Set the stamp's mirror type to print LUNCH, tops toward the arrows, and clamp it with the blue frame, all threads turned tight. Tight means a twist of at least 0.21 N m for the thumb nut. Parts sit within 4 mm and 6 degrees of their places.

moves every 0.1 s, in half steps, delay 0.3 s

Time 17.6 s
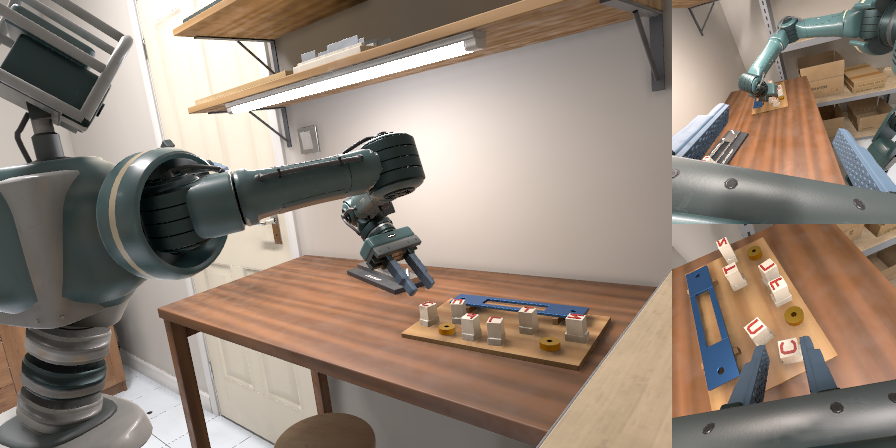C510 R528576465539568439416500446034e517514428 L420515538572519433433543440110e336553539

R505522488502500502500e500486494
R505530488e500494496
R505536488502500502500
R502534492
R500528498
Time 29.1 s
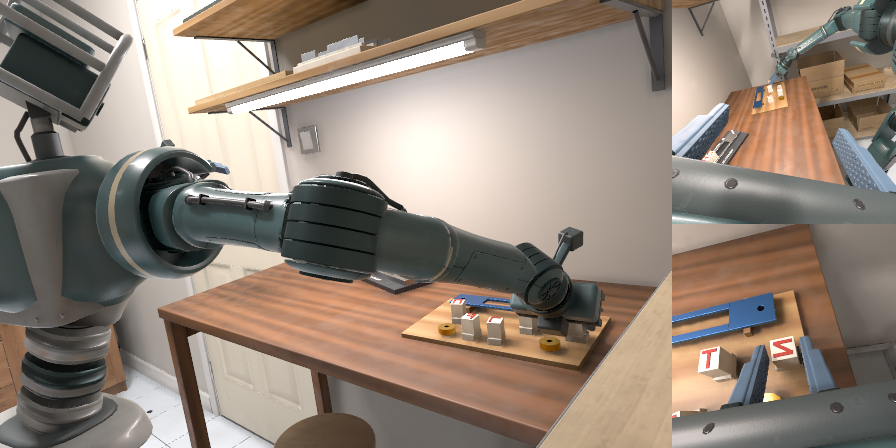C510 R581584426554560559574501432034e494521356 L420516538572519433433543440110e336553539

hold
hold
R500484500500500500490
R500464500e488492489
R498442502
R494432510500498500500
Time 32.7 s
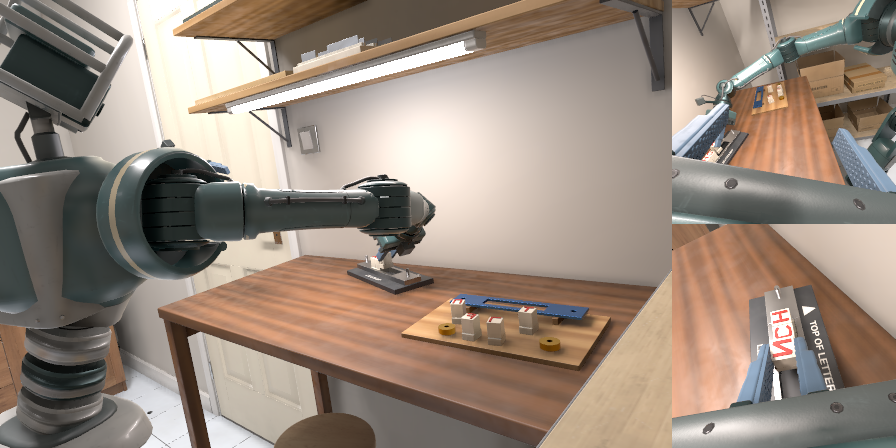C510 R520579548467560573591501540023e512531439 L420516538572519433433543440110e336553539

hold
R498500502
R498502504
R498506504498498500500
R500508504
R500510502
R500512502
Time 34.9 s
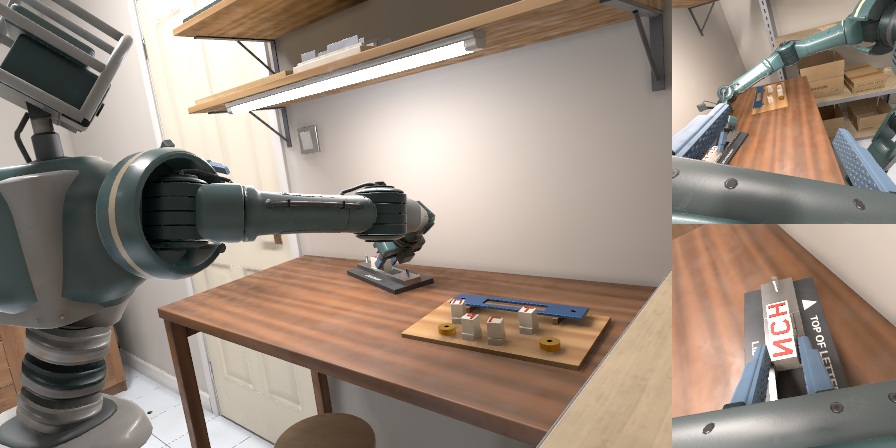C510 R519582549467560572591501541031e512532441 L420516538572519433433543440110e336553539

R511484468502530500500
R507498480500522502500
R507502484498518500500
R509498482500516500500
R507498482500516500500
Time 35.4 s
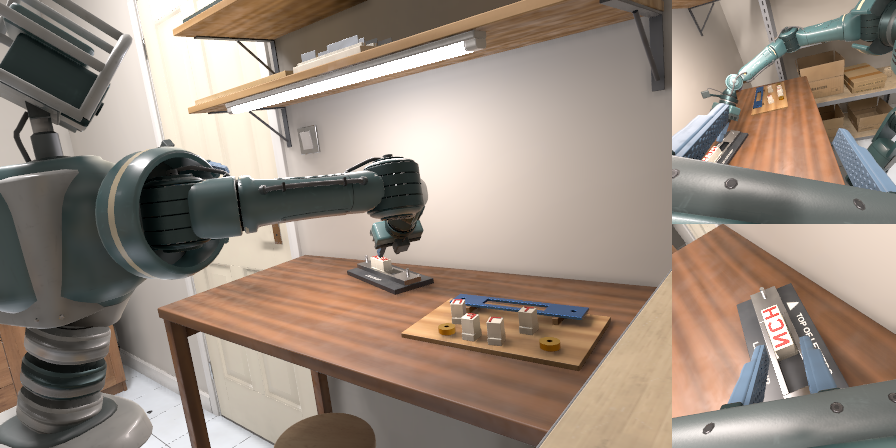C510 R522574542486561578598501518034e517521428 L420516538572519433433543440110e336553539

R509500484500518500500
R507500484500518500500
R507500482500516500500
R509498480500518500500e494452504
R509500480500518500500e496466498
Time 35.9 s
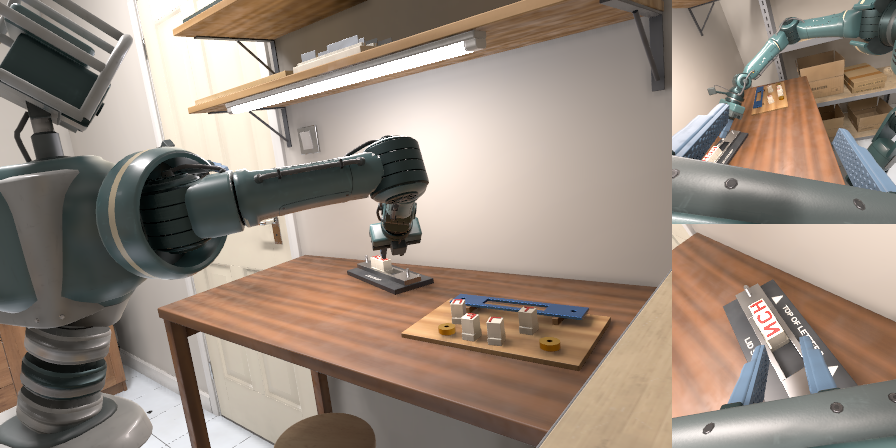C510 R524574538498561579600501502034e517512425 L420516538572519433433543440110e336553539

R505502476500522502500e505510474
R511502468500532502500
R520498463500538500500
R520494461500540498500
R518496459500542498500
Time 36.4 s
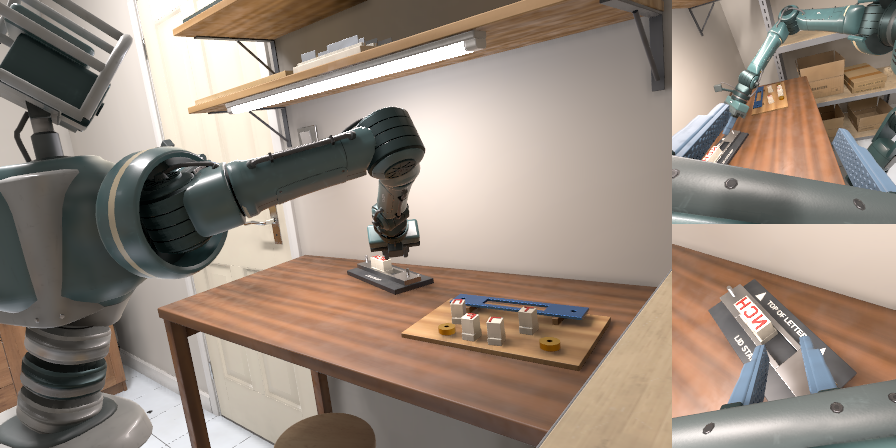C510 R525575532511561578599502484034e518510420 L420516538572519433433543440110e336553539

R523496437502558500500
R530496413502576500500e501512480
R533496395502588500500e500506496
R529496391500592500500e499504514
R527498389500594500500e497504524
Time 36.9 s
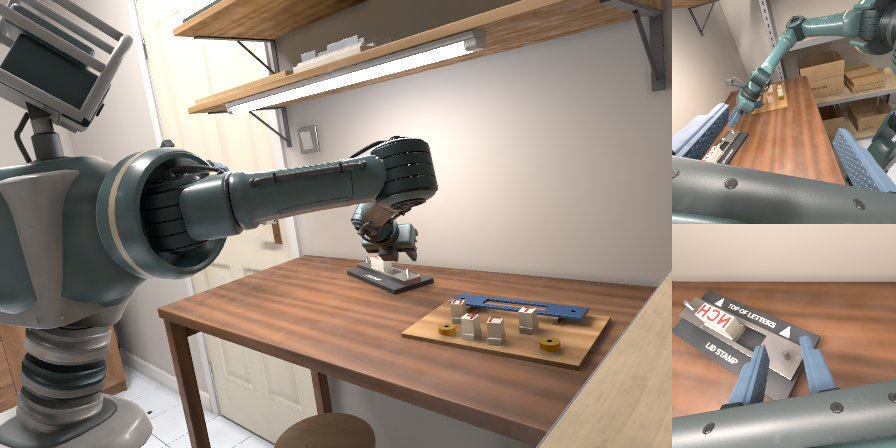C510 R531574518544562565582501443034e518517412 L420516538572519433433543440110e336553539

R525500389500592500500e501502526
R521502387498588502500e499504520
R519506385498584502500e500506510
R517510389498574502500e500508492
R515514395498566502500e501508482
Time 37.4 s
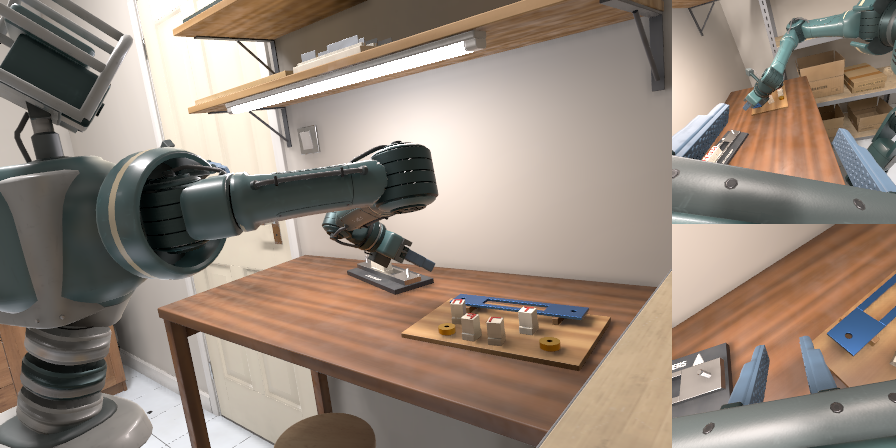C510 R537573492577561518522502402034e518518415 L420516538572519433433543440110e336553539

R510514416498548502500e501504480
R507510440498534500500
R503504470500518500500
hold
R500502498
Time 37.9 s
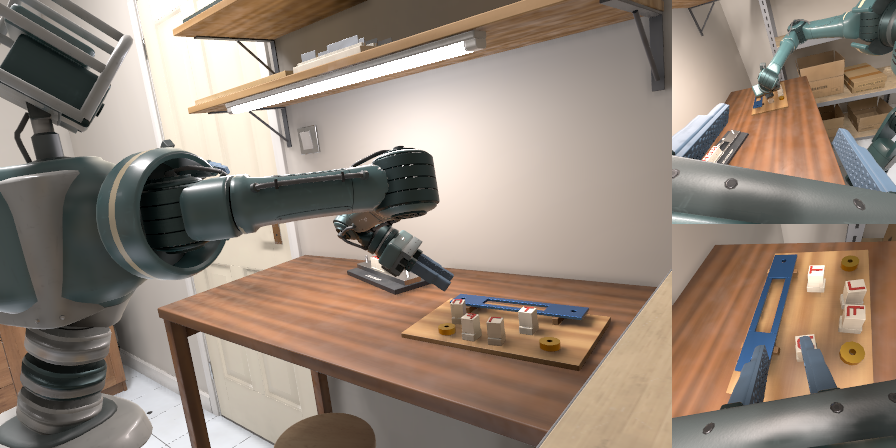C510 R541576465572562469460500408034e518519412 L420516538572519433433543440110e336553539

hold
hold
hold
R504510498500498502500
R506520494
R506530492
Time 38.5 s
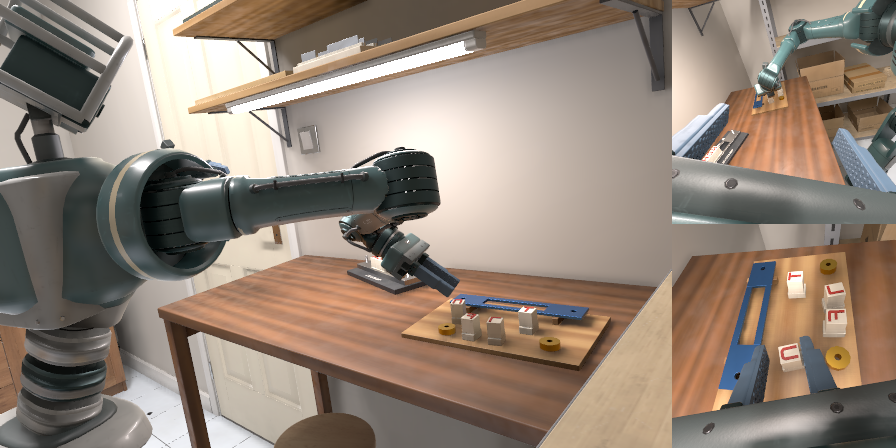C510 R542576461569562464453500412034e518520411 L420516538572519433433543440110e336553539

R504534496500498502500
R502530498
R500524500
R500514500
hold
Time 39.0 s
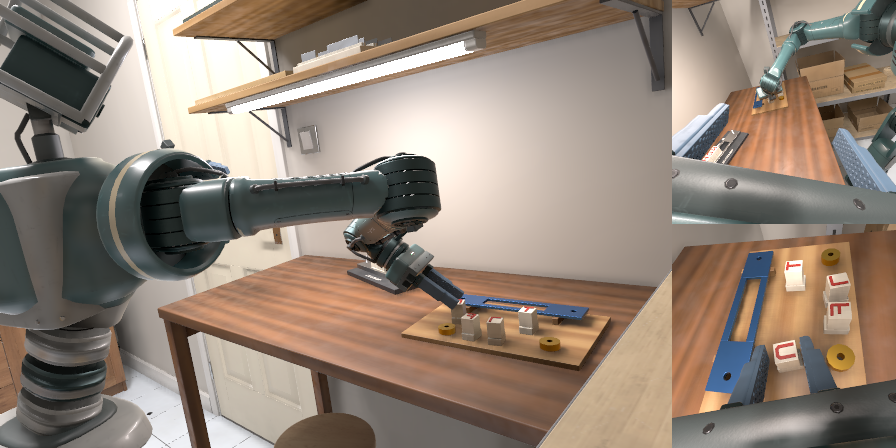C510 R543583460569564464454499411034e518522410 L420516538572519433433543440110e336553539

hold
R500500500500500500481
hold
hold
hold
hold
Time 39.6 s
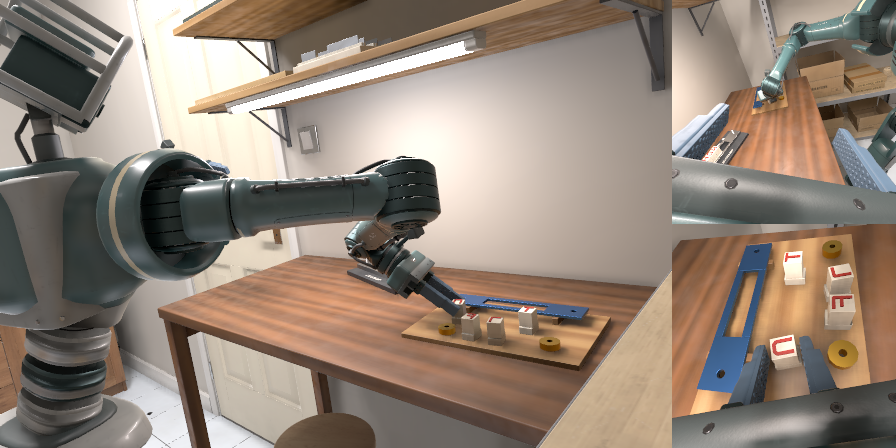C510 R543585460569564464454499411025e518523411 L420516538572519433433543440110e336553539

hold
R500484500
R500466500
R500444500
R498434506500494500500
R496444538500470500500
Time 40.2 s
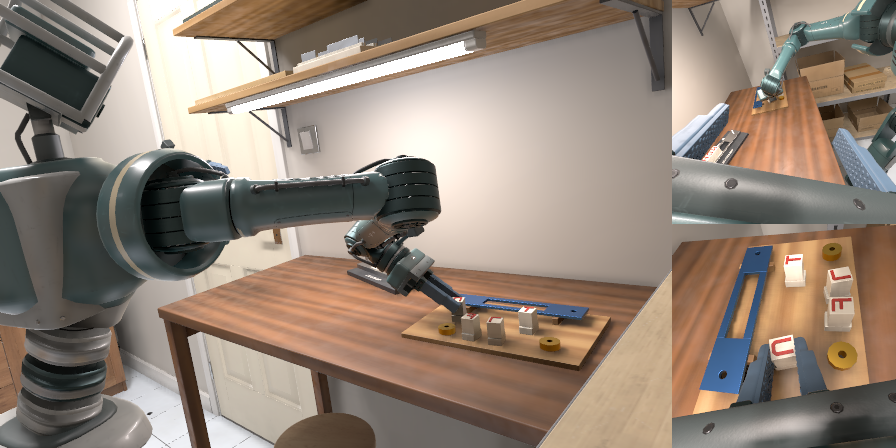C510 R543582460569564465455500411023e518522410 L420516538572519433433543440110e336553539

R493464574500442498500
R490482596500424498500e498488492
R487490604500416498500e499488484
R483492603500416500500e499492478
R481492603500416500500e497496476
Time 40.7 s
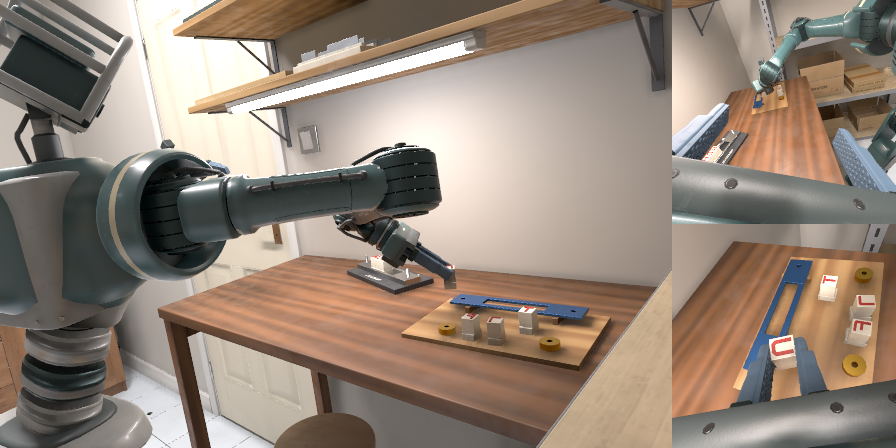C510 R542570473577563492489500401023e518518407 L420516538572519433433543440110e336553539

R479494603500414500500e497498476
R477496603500414500500e497496482
R473498601500414500500
R472502597500416502500
R474504585500424502500
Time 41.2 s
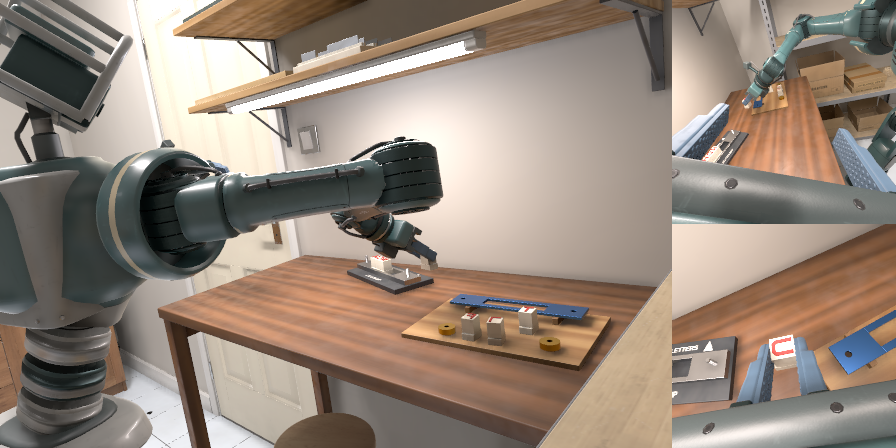C510 R537568500561563548562500421023e518516403 L420516538572519433433543440110e336553539

R477504571500436502500e503482528 Le500500498
R477504563500442502500e502474542
R482502551500452502500e500474542
R486502543502460500500e500496538
R488502538500462500500e501520530
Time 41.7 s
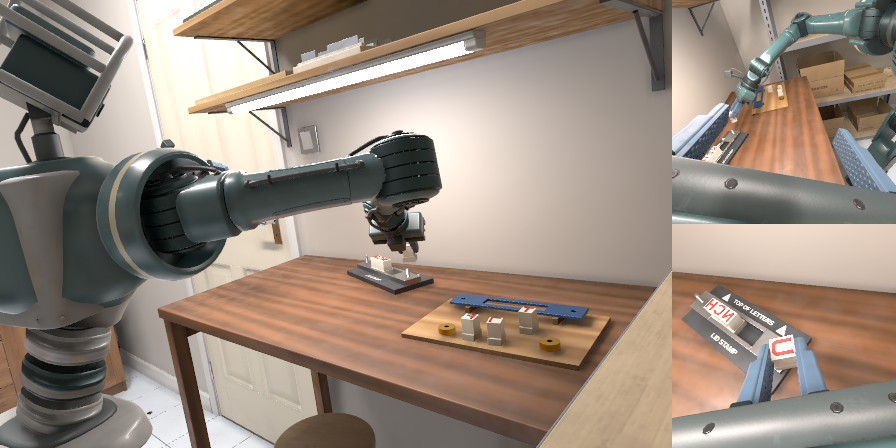C510 R530568522519563575597501475023e518513408 L420515538572519433433543440110e336553538

R486502537500462500500e501534530
R482502545500456500500e498552542 Le502502500
R476506555500448500500e491566562
R476510555500444502500e482562579
R480524541502458502500
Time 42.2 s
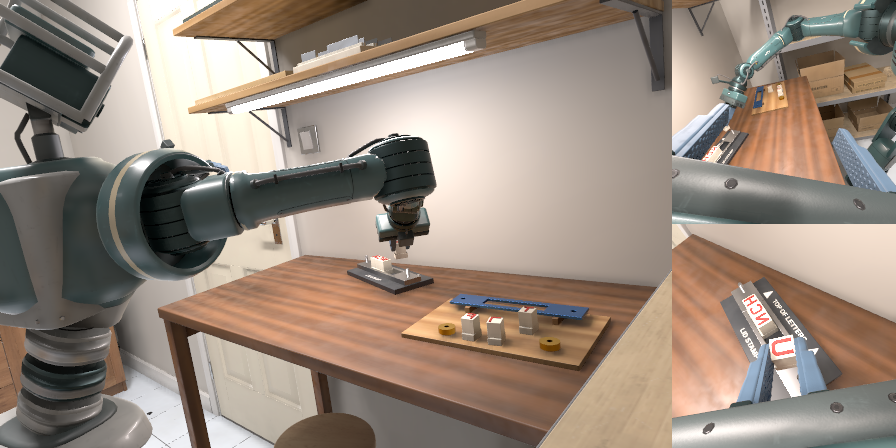C510 R527569533491563578599501511023e518518419 L420516538572519433433543440110e336553539

R487534527504478500500
R493538516502492498500
R498532510
R500518504
hold
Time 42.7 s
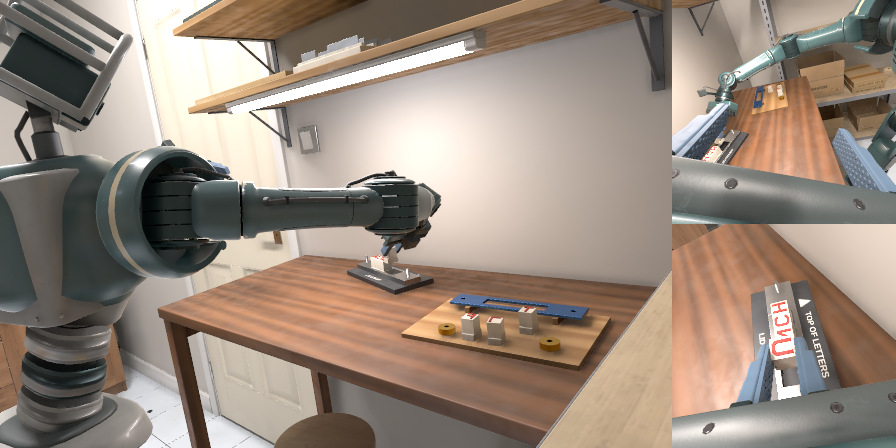C510 R522576543467562572591501540023e514530434 L420516538572519433433543440110e336553538

hold
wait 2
R500502502
R500504502
R498506504
R498506504
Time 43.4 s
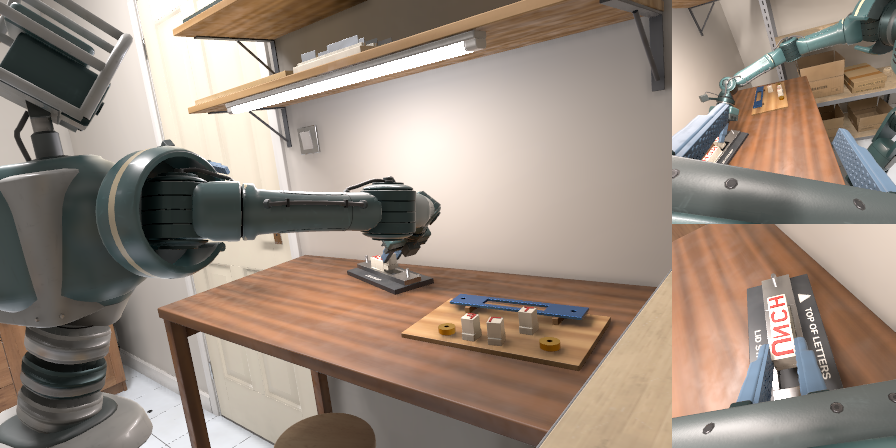C510 R522578543468562572592501540023e514531435 L420516538572519433433543440110e336553538

R498508502
R500508500
R500510500
R500510502
R498510502
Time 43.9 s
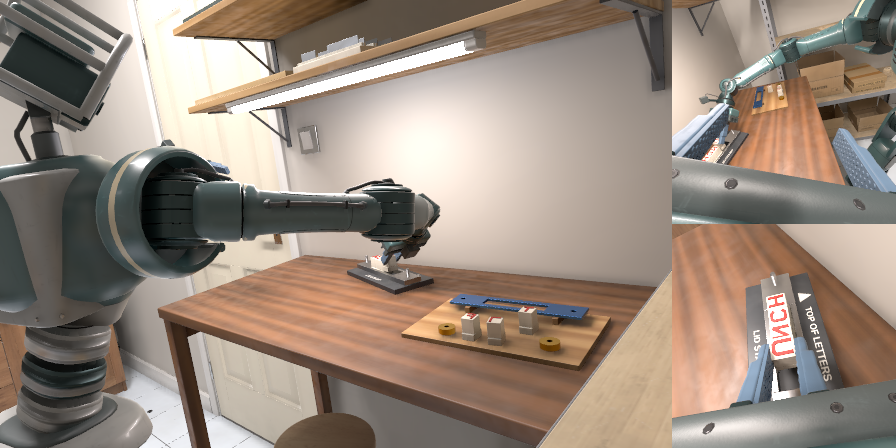C510 R522580544468562572592501540023e513532436 L420516538572519433433543440110e336553538

R498508502
R500508500
R500506500
hold
hold
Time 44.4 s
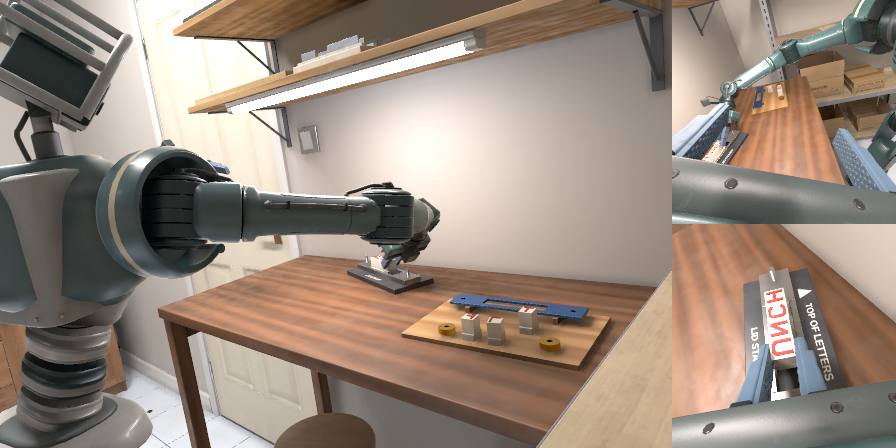C510 R522582544468562572592501540023e513534436 L420516538572519433433543440110e336553538

R500500500498500500510
R500500500498500500508
hold
hold
R500498500
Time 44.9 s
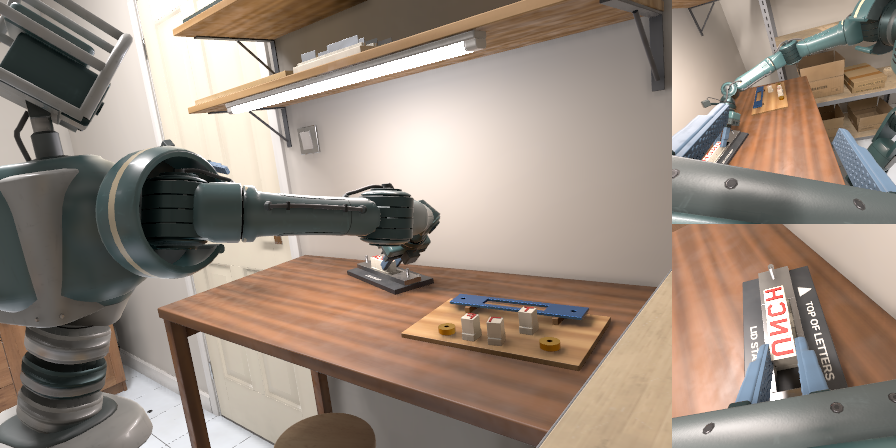C510 R522583544468562571592501540032e513534437 L420516538572519433433543440110e336553538

R500486500
R502470496500502500503
R509460482500514500500
R515460467500528500500
R520474451500538498500
R520490445500544498500e517452423
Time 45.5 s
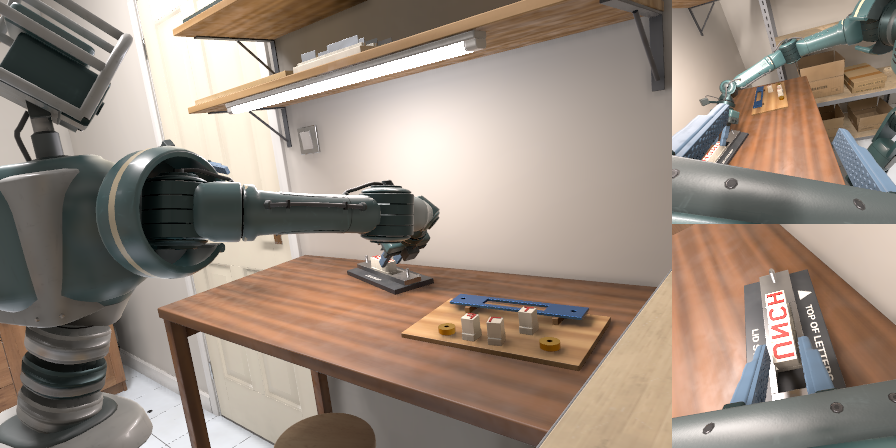C510 R522580544468562571592501540032e513532436 L420516538572519433433543440110e336553538

R520498445500544500500e511444436 Le500500502
R520498447500542500500
R518500449500540500500
R516502451500538502500
R518500453500538502500
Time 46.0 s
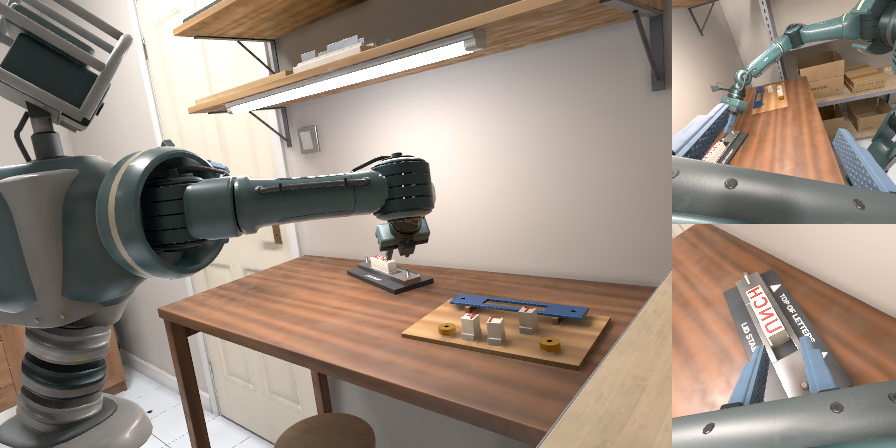C510 R527574531497563578600500504034e518518415 L420516538572519433433543440110e336553539

R523500443500544500500e496528448 Le502500500
R530498421500560498500
R536496402502574498500
R537492398504578498500
R535494391502578498500
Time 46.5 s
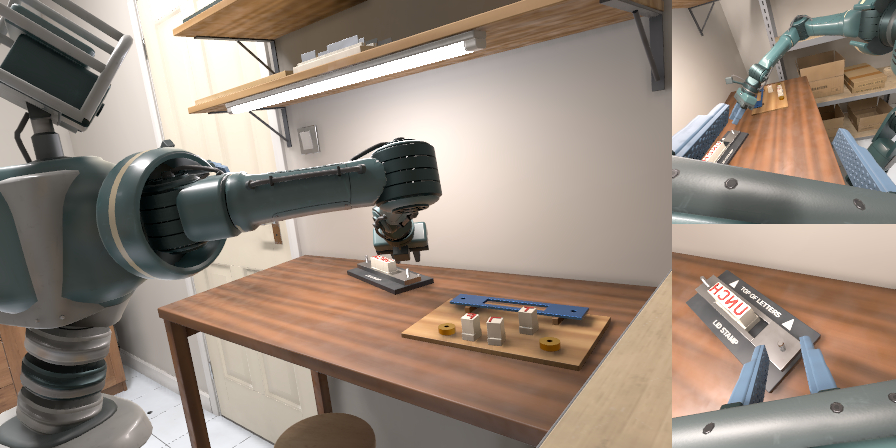C510 R531574518521563575596501472034e518518406 L420516538572519433433543440110e336553539

R533496391500576500500
R531498389500578500500
R527500389500578500500
R525500385500578500500e502492502
R523500385498578500500e502490502
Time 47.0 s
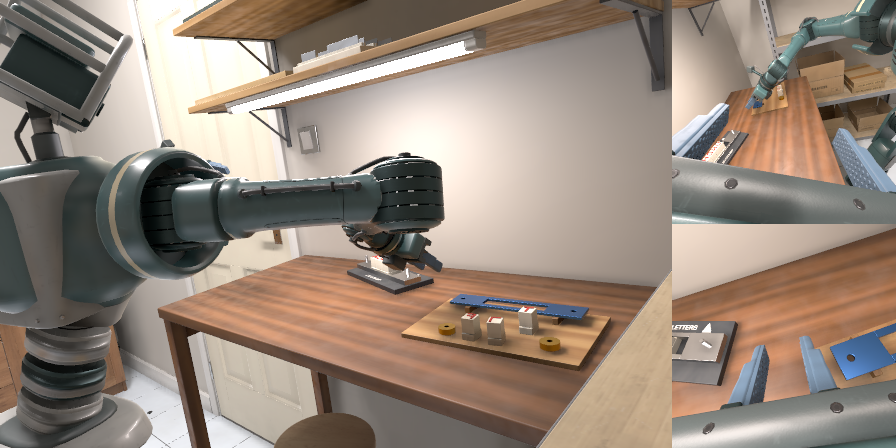C510 R540573488567562541552500414034e516521394 L420516538572519433433543440110e336553539

R521500385498574500500e500492496
R519506387498570502500e497500488
R519510391498562502500e495500482
R515514399498552500500
R512514416500540500500
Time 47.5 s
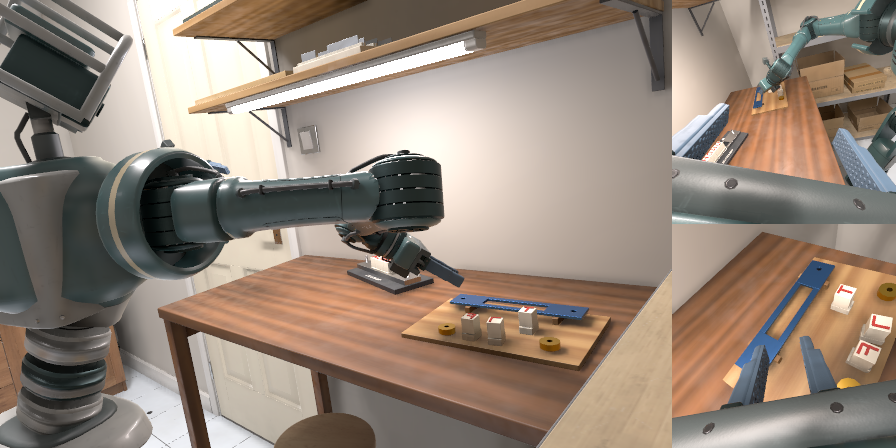C510 R546573458578562489486500401034e516520392 L420516538572519433433543440110e336553539

R509512436500528500500
R506508462500518500500
R503504484
hold
R500500500
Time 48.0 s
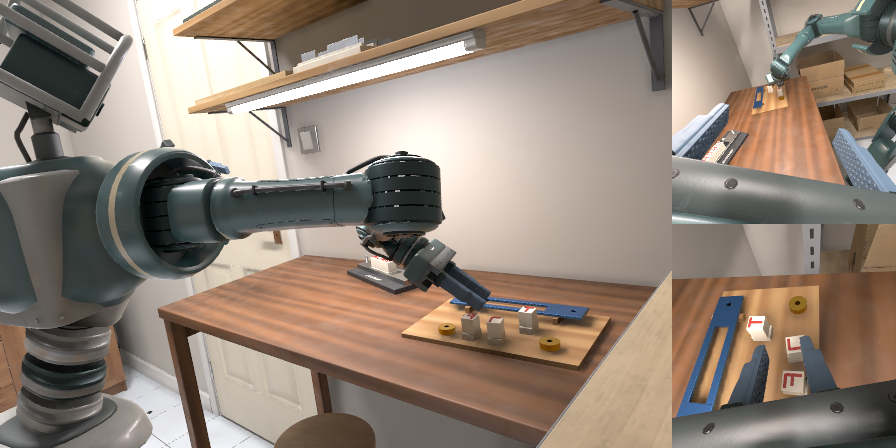C510 R549576436568562461450500413034e514520386 L420516538572519433433543440110e336553539

hold
R502504498
R506512494500500502500
R510520492
R508528494500500502500
R506530496
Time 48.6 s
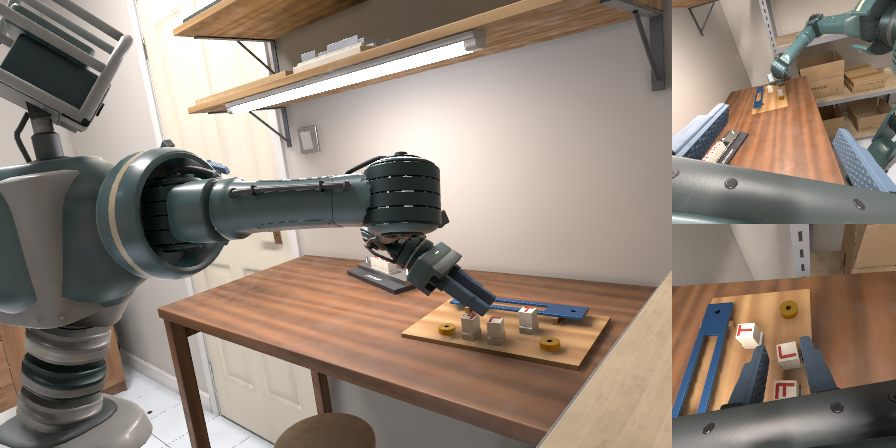C510 R550577434566563459448500415034e514520385 L420516538572519433433543440110e336553539

R502526500
R500518500
hold
hold
R500500500500500500481
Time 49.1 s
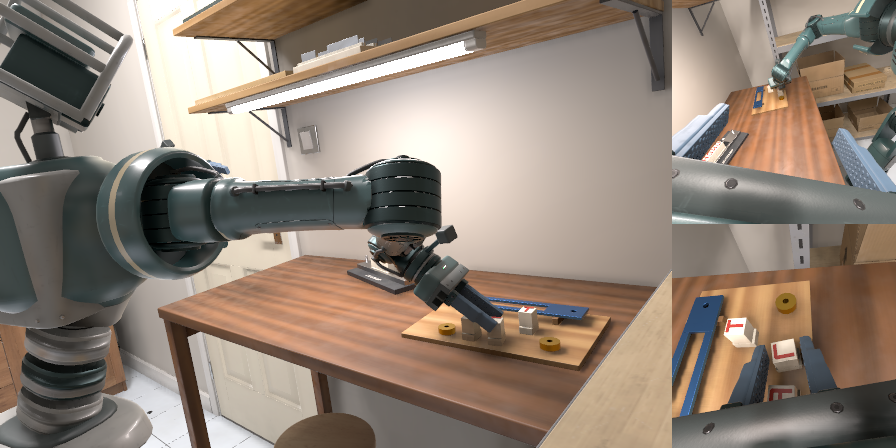C510 R551584433566563459448499415034e514521386 L420516538572519433433543440110e336553539

hold
hold
hold
hold
hold
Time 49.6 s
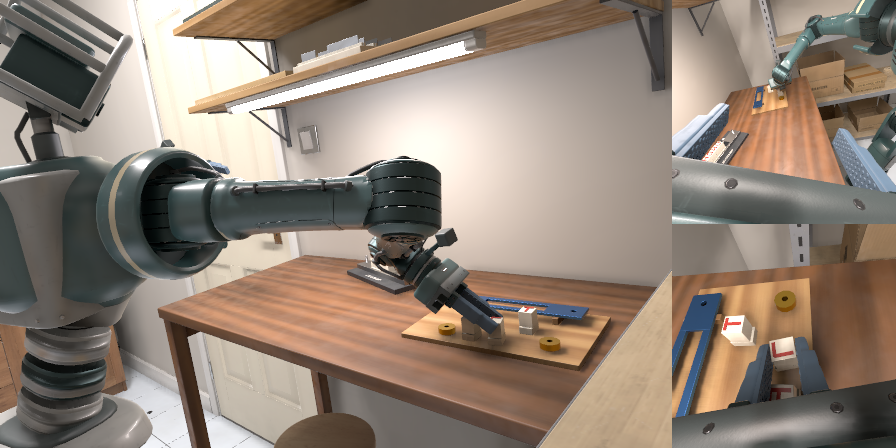C510 R551584433566563459448499415023e514521386 L420516538572519433433543440110e336553539

R500482500
R500462502
R500440504500498500500
R499430512500490500500
R494448552500464500500
R488472596500436500500
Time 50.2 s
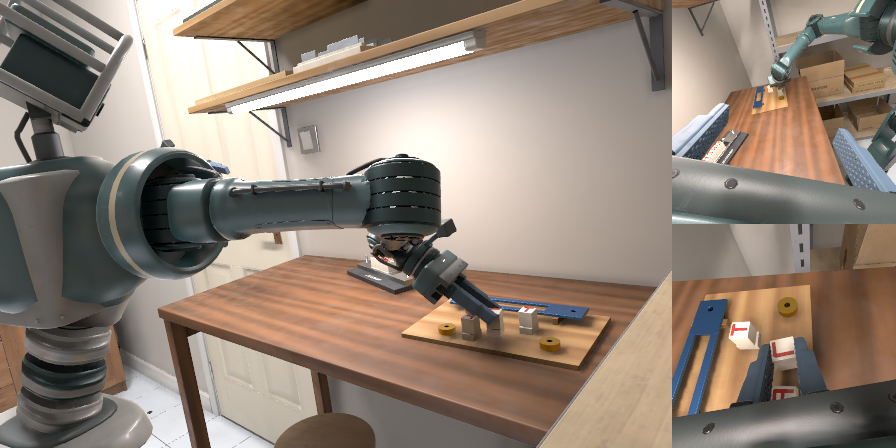C510 R551577434566563460449499414023e513520384 L420516538572519433433543440110e336553539

R483488619500422500500
R480492625500416500500
R476492629502414500500
R474494629502414500500
R470494629502412500500
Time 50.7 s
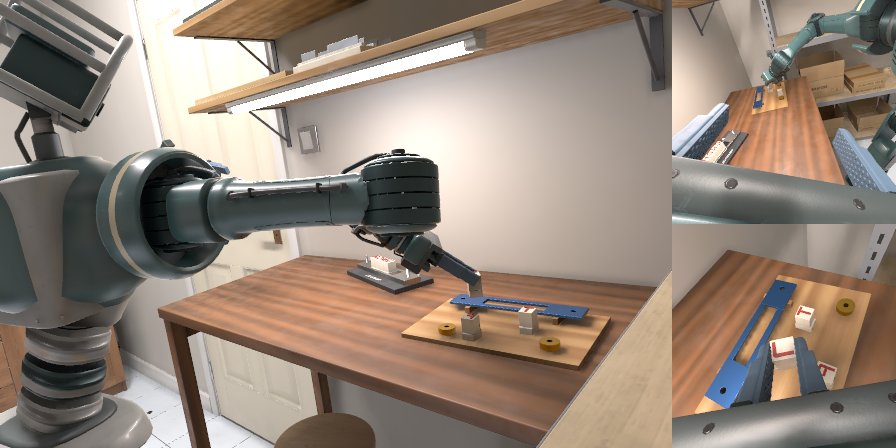C510 R549569454577564494493499400023e513519384 L420516538572519433433543440110e336553539

R468496629502412500500
R466500627502412500500
R465504619500416500500e511494533 Le500500500
R467504605500424502500e514492541
R470502591500432502500e514490547
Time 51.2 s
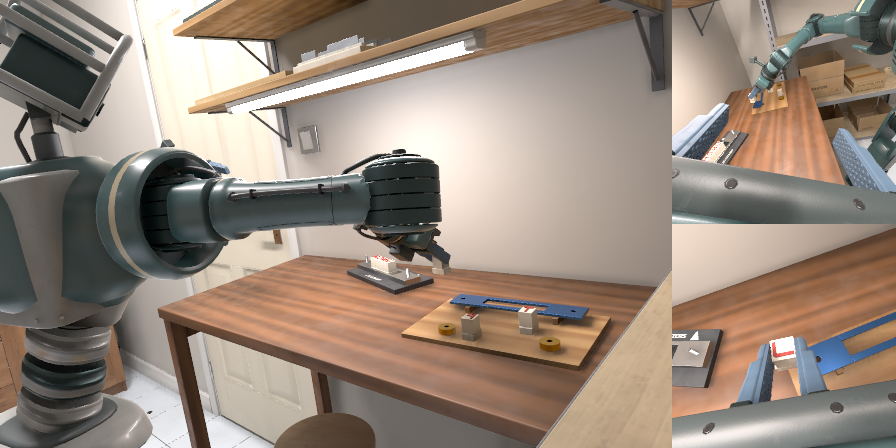C510 R540567491554563556572500430023e514520387 L420516538572519433433543440110e336553539

R472504581502438502500e514488555 Le498498500
R477502573502446500500
R479500565500452500500
R477502561500454500500
R475502565500448500500e503540568 Le500502500
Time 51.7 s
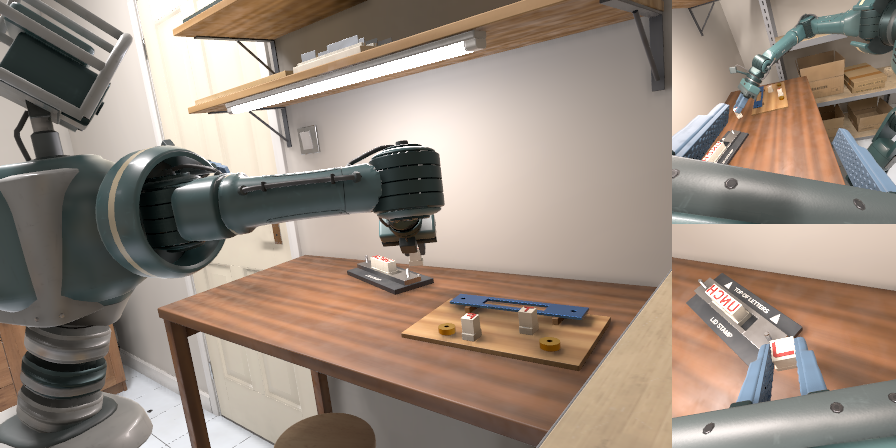C510 R533568515512562577599501483023e517517400 L420516538572519433433543440110e336553539

R473504575500440500500e496562586
R469510573502440502500
R474522555504458502500
R485534533502478500500
R493540518500490498500
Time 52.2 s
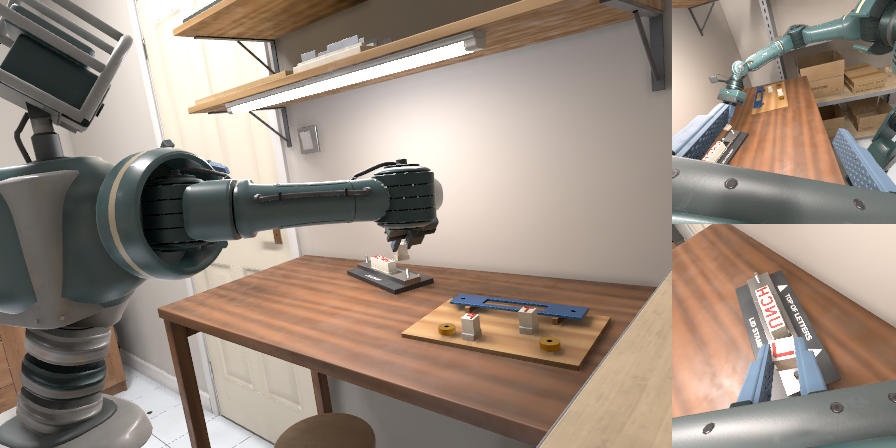C510 R526569533474562574595502531023e517527422 L420516538572519433433543440110e336553539

R498534510
R498520504
R500506500
hold
hold
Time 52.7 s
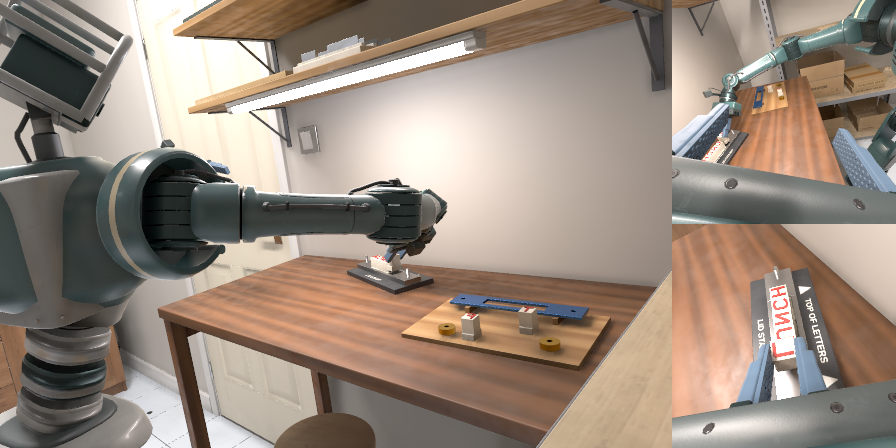C510 R524577538467562571591502541023e515532430 L420516538572519433433543440110e336553539

R502500500
hold
R500500502
R500502504
R500504504
R500506504500502500500
R500506504
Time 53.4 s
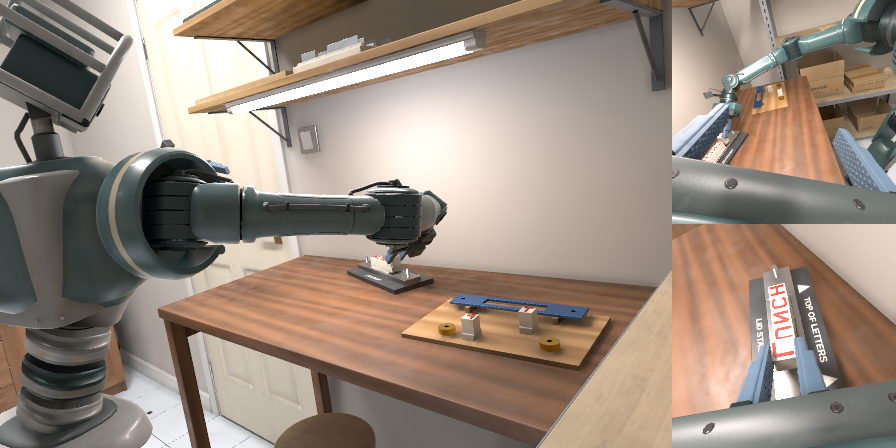C510 R524577538467562571591501541023e515532431 L420516538572519433433543440110e336553539

R500508502
R500510500
R500510500
R500510500
R500510500
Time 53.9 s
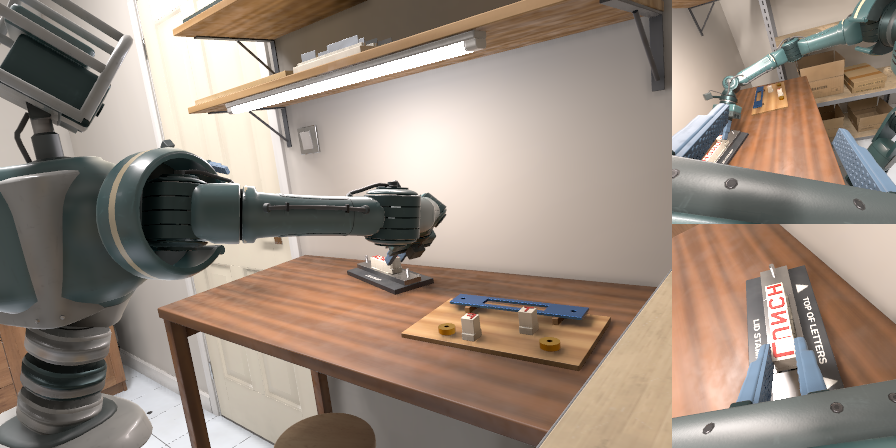C510 R524579539468562572592501540023e515533431 L420516538572519433433543440110e336553539

R500510500
R500506500
R500504500
hold
hold
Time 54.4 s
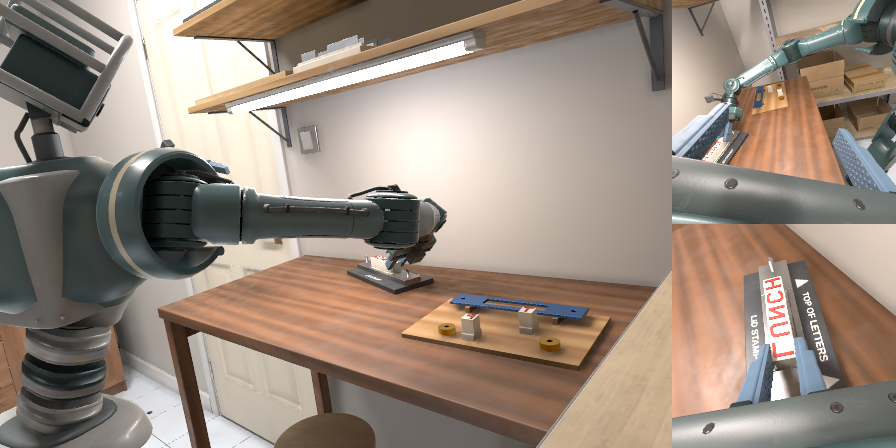C510 R524582539468562572592501540023e514534432 L420516538572519433433543440110e336553539

R500502500500500500510
R500502500500500500508
hold
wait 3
R500496500
R500482500
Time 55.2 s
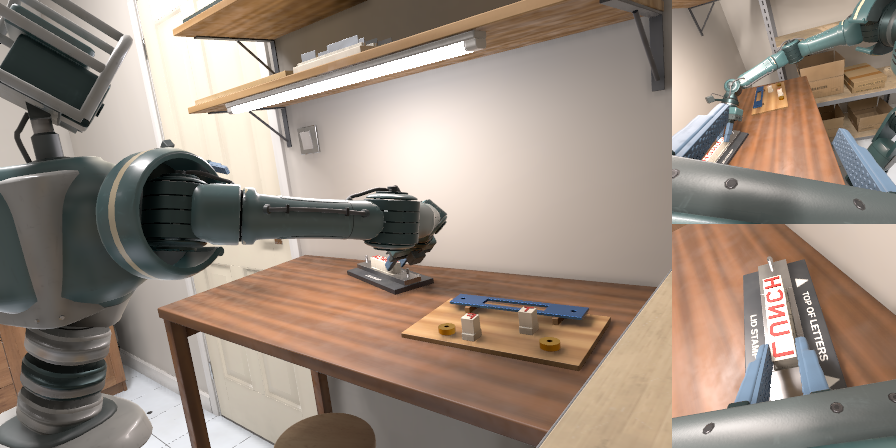C510 R524582539468561572592501540031e514535432 L420516538572519433433543440110e336553539

R504468496500504500527
R517460485498522498500
R525462471498538498500
R530474465500546500500
R528492465502544500500e510460446
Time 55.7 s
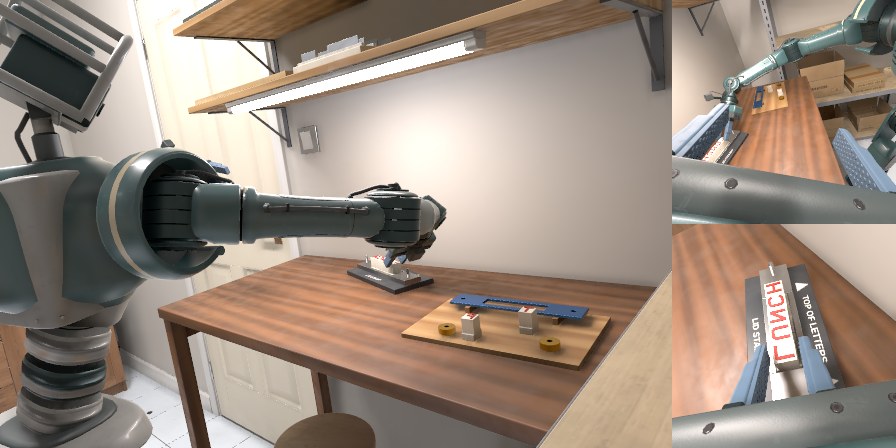C510 R525578539470562573593501538041e516531428 L420516538572519433433543440110e336553539

R528500465500544500500e508456460
R530498465500544500500e504458464
R528498465500542500500e503466472
R525498467502540500500e501476476
R525500467500540500500
